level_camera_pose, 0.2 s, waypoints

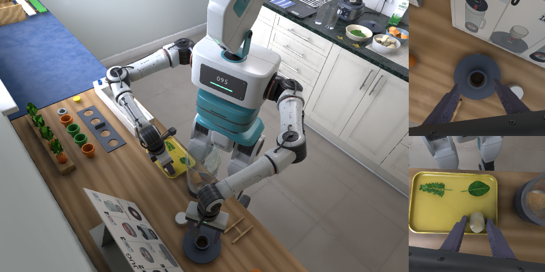R -80 1062 754, 23 96 15, 55 0 -84, 46. L 68 1003 430, 0 100 0, -95 0 32, 78. Base. Camera 1939, 5 75 66, 100 -7 0
R480765438523596515555500416046 L517751358500600500405500532078 B500500500

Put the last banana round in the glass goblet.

R480766439523596515555500416046
